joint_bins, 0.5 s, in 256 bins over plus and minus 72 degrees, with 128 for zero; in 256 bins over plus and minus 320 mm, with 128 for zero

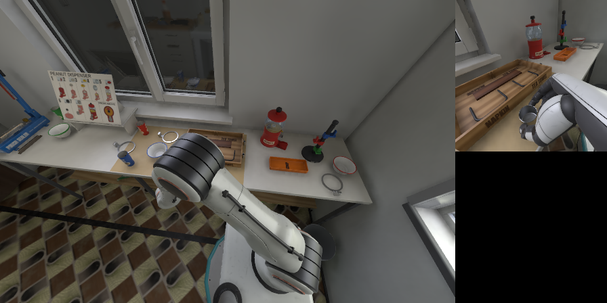R joints -69 42 115 128 -69 47, 452 386 816, 61 26 -75, 41 -91 2, 28, tips 21 32 176, 22 101 178, 9 62 106, -14 57 94, -30 55 85. Torso joints 529. Base. Camera 15 167 1589, 61 7 -79, 11 -99 0

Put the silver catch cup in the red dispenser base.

128 128 128 128 128 128 21 129 131 127 128 125 127 128 128 125 128 128 126 128 128 126 128 128 128 128
